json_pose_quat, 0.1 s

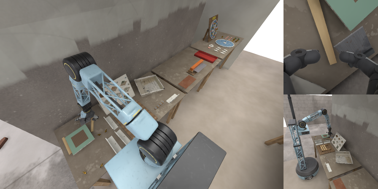R 732 183 73, 15 14 -98, 70 69 20, 35, tips 0 -32 156, 30 123 159, 0 26 160, -30 122 160. Base. Head -43 50. Camera -4 151 1082, 47 -44 -77, -68 -73 0
{"arm": {"position": [0.732, 0.183, 0.073], "rotation": [0.041, 0.386, 0.917, 0.091], "gripper": 0.035, "thumb": [0.000, -0.032, 0.156], "index": [0.030, 0.123, 0.159], "middle": [0.000, 0.026, 0.160], "ring": [-0.030, 0.122, 0.160]}, "base": [0.000, 0.000, 0.000], "head": [-0.748, 0.872]}

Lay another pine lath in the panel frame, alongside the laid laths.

{"arm": {"position": [0.735, 0.183, 0.066], "rotation": [0.020, 0.268, 0.960, 0.074], "gripper": 0.028, "thumb": [0.000, -0.030, 0.158], "index": [0.030, 0.125, 0.157], "middle": [0.000, 0.024, 0.160], "ring": [-0.030, 0.125, 0.157]}}
